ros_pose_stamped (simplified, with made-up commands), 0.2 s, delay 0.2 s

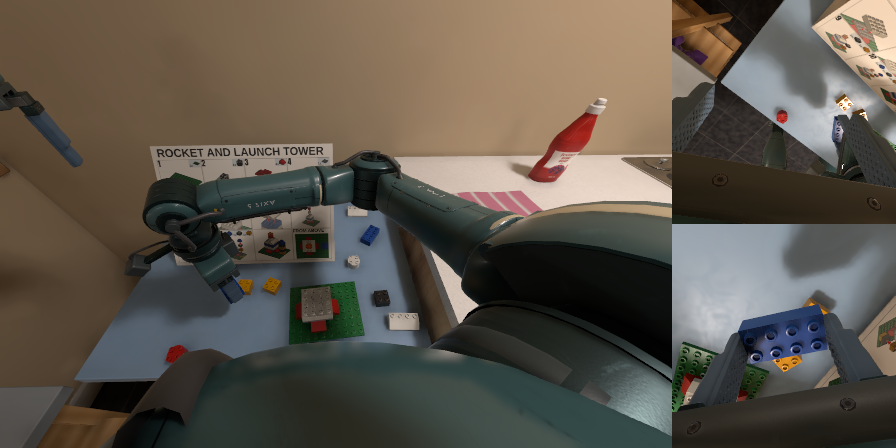R 408 35 900, 1 0 -100, 97 26 1, 62. L 559 208 1140, 0 1 -100, 0 -100 -1, 110. Base. Head -30 46. Camera 99 -40 1309, 60 -35 -72, -50 -87 0
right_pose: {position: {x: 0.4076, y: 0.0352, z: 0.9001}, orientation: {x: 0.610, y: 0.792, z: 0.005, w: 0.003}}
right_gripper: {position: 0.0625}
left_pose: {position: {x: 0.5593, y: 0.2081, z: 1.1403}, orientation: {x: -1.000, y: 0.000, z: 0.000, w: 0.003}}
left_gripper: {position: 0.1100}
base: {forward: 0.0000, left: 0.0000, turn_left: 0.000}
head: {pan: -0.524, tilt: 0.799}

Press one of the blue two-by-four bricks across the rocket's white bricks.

right_pose: {position: {x: 0.3483, y: -0.0482, z: 0.9040}, orientation: {x: 0.761, y: 0.649, z: 0.000, w: 0.001}}
right_gripper: {position: 0.0518}
left_pose: {position: {x: 0.5594, y: 0.2081, z: 1.1403}, orientation: {x: -1.000, y: 0.000, z: 0.000, w: 0.003}}
